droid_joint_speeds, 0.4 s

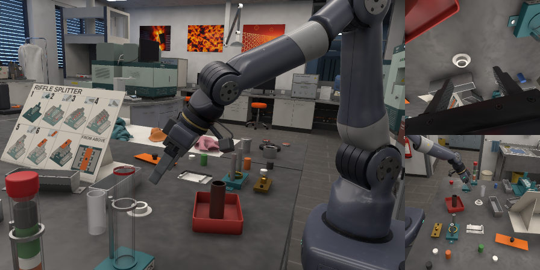R joints -43 22 94 -23 39 -137, 458 302 128, 49 13 -86, -26 97 0, 76. Torso joints 490. Base. Camera 126 781 341, 44 -87 -22, -89 -46 5

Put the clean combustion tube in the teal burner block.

[0.04, 0.51, -0.75, 0.30, 0.10, -0.57, 0.31, 0.000, 0.000, 0.000, 0.000]
